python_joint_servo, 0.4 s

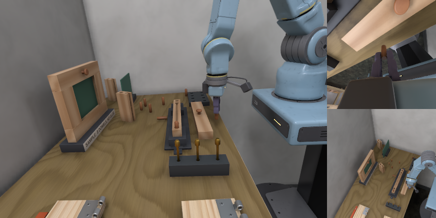R joints -20 29 -3 140 5 12 27, 371 102 72, 0 0 -100, -34 -94 0, 11. Torso joints 531. Base. Camera 484 706 328, 10 -92 -37, -99 -7 -9
arm.servo_j([-0.353, 0.514, -0.045, 2.452, 0.080, 0.210, 0.476])
arm.gripper.move(0.011)
torso.move(0.531)
base.move(0.000, 0.000, 0.000)

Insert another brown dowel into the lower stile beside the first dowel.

arm.servo_j([-0.573, 0.507, -0.077, 2.307, 0.005, 0.387, 0.494])
arm.gripper.move(0.000)
